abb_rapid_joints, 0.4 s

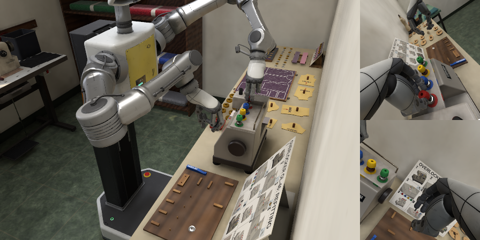R joints 73 70 -53 132 -114 89 -104, 496 -182 291, 0 0 -100, 100 1 0, 24, tips 15 31 134, 26 71 136, 6 71 135, -11 43 71. L joints 111 62 -123 104 -29 29 120, 569 98 279, 0 0 -100, -21 98 0, 14, tips 16 -34 134, 26 -64 135, 7 -63 135, -11 -46 60. Torso joints 710. Base. Camera 804 -996 894, -38 74 -55, 90 44 -4
T_ROB_R: MoveAbsJ [73.1,70.0,-52.8,131.7,-114.3,88.8,-104.0], vmax, fine, tool0;
T_ROB_R: g_MoveTo 24.2;
T_ROB_R: Set_thumb [15.3,30.7,134.1];
T_ROB_R: Set_index [26.0,70.9,135.5];
T_ROB_R: Set_middle [6.3,71.3,135.2];
T_ROB_R: Set_ring [-10.6,43.5,71.5];
T_ROB_L: MoveAbsJ [110.7,62.4,-122.7,104.3,-28.6,28.8,119.8], vmax, fine, tool0;
T_ROB_L: g_MoveTo 13.7;
T_ROB_L: Set_thumb [15.8,-33.8,133.5];
T_ROB_L: Set_index [26.4,-63.9,135.3];
T_ROB_L: Set_middle [6.6,-63.5,134.8];
T_ROB_L: Set_ring [-11.5,-46.4,60.0];
Set_torso [709.9];
Set_base [0.0,0.0,0.0];

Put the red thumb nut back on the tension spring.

T_ROB_R: MoveAbsJ [73.1,70.0,-52.8,131.6,-114.3,88.8,-104.0], vmax, fine, tool0;
T_ROB_R: g_MoveTo 23.9;
T_ROB_R: Set_thumb [14.8,30.3,133.8];
T_ROB_R: Set_index [25.9,71.3,135.4];
T_ROB_R: Set_middle [6.3,71.2,135.2];
T_ROB_R: Set_ring [-10.6,43.2,70.8];
T_ROB_L: MoveAbsJ [110.0,62.1,-122.7,104.3,-28.8,28.2,119.5], vmax, fine, tool0;
T_ROB_L: g_MoveTo 0.0;
T_ROB_L: Set_thumb [9.9,-46.9,130.2];
T_ROB_L: Set_index [24.5,-57.9,133.3];
T_ROB_L: Set_middle [6.4,-57.6,132.1];
T_ROB_L: Set_ring [-11.5,-46.1,60.2];
Set_base [0.0,-0.1,0.0];
